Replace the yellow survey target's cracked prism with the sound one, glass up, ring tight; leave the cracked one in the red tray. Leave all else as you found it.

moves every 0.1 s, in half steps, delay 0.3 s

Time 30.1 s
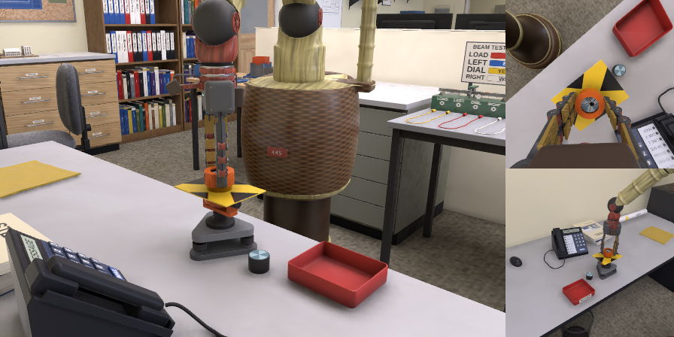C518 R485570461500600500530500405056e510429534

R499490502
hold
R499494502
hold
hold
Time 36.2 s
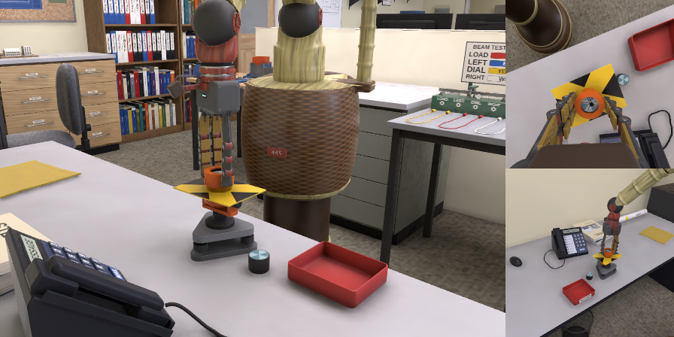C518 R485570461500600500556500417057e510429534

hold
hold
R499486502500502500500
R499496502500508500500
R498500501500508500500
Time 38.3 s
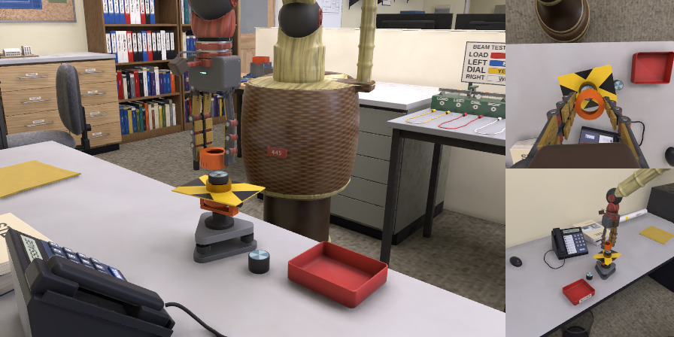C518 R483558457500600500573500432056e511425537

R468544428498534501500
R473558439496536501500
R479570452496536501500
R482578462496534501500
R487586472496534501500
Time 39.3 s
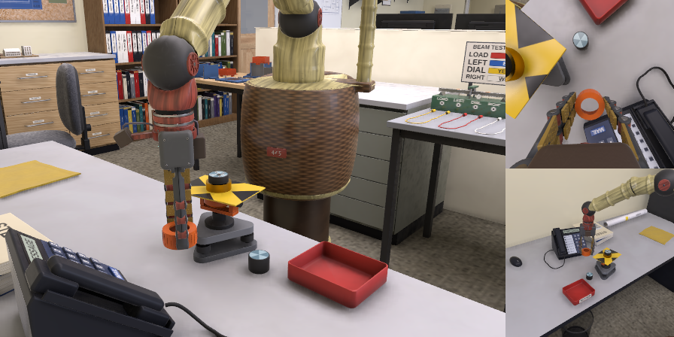C518 R470587426501600501517501401056e501463513

R499518504498520501500
hold
hold
R501496504500500500500
hold
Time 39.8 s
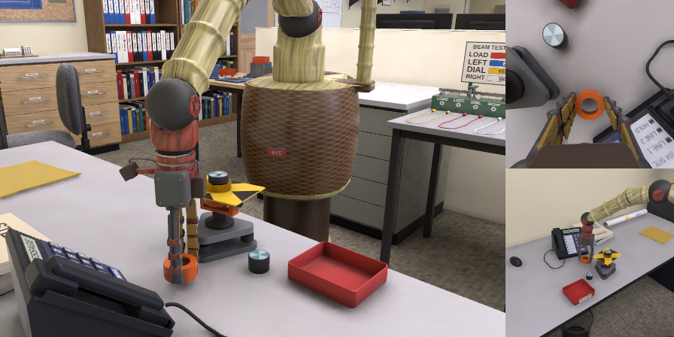C518 R470600426500600500492500400056e500474510

R499498502
R499506502
R499516504
R501520504
R501516502
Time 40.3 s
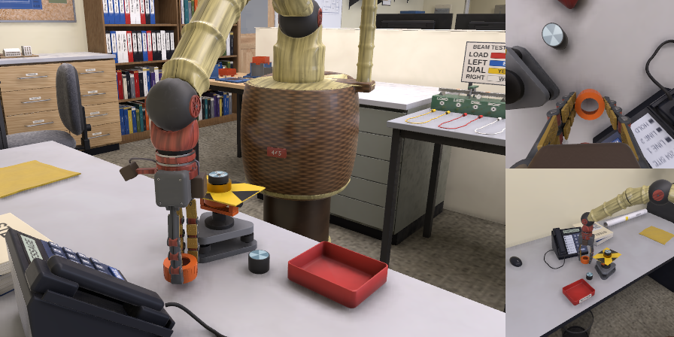C518 R470600426500600500492500400056e500474510

hold
R499500504
hold
hold
R499496502
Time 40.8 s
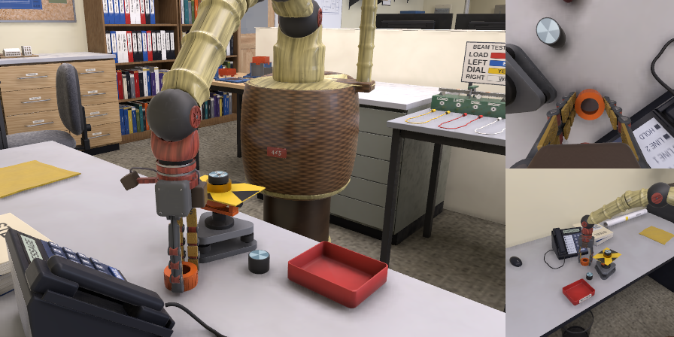C518 R470604426500600500492500400056e500477510

hold
hold
hold
R501496504500500500512
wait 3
R499496502
hold
R499492502
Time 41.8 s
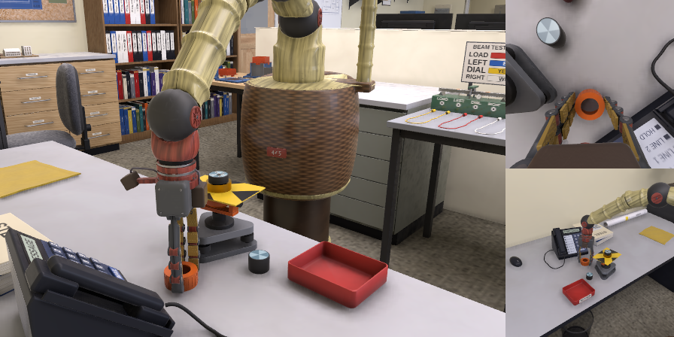C518 R470605426500600500492500400063e500477510

R499486504
R499476504
R499464502
R501452502500506500500
R501442504500520500500
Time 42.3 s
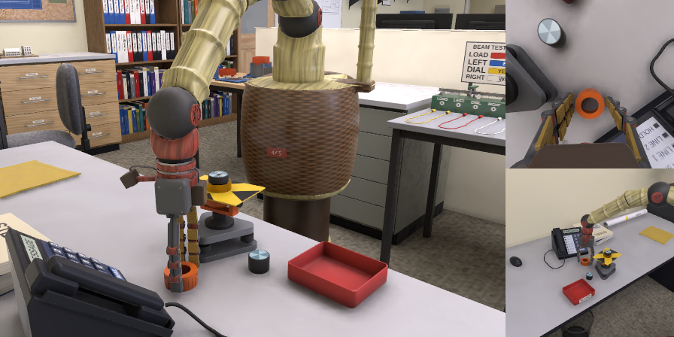C518 R470603426500600500492500400068e500477510

R502430506500530500500
R501420510500534500500
R505412515500536500500
R508412525502536499500
R512414534502534499500
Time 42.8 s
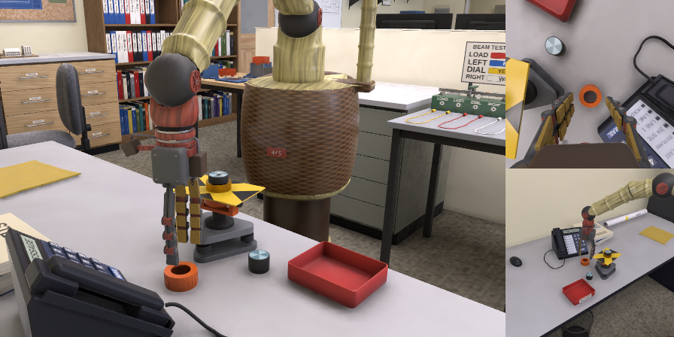C518 R471589426500600500476500403068e501467512

R516420545502534499500
R521428554502534499500
R526438563502536499500
R527448569502536499500
R530460577502534499500
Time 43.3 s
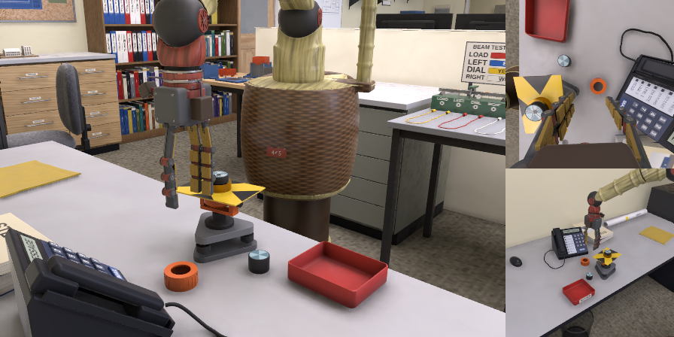C518 R474567434500600499446499416068e504447520

R530476579502534499500
R529496575502534499500
R523512562501534498500
R514522540501536498500
R506522521502530499500
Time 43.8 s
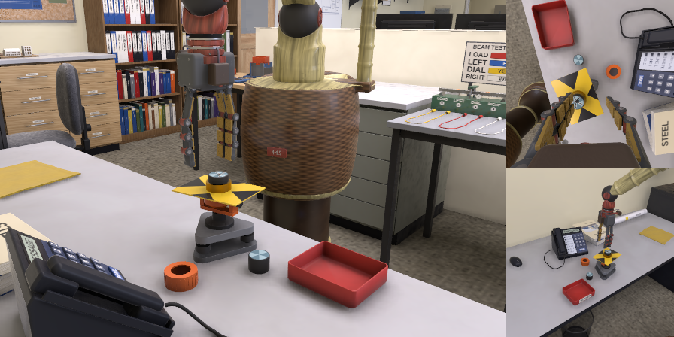C518 R481557453499600499422499438068e509428534

R503512510502516499500
hold
hold
hold
R499496502
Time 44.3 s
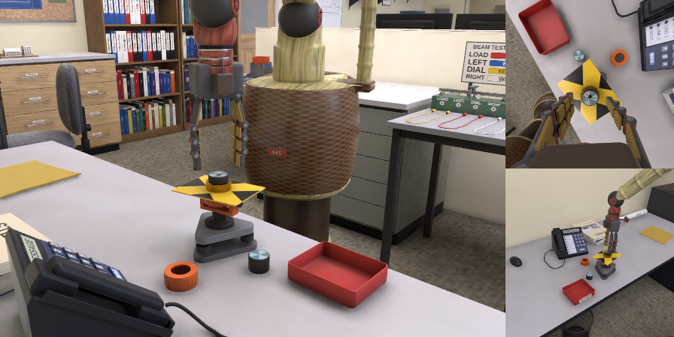C518 R484563460500600500409500458068e511425537

R498502501500500500485
R498514501
R497526503
R497528505
R499520504
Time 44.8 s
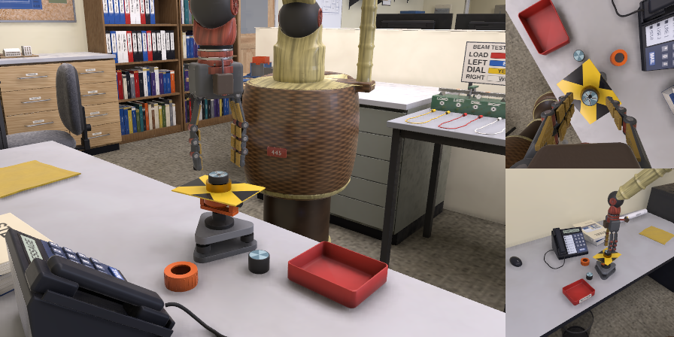C518 R484563460500600500409500458068e511426537

hold
R501498502
hold
hold
R499498502500500500476
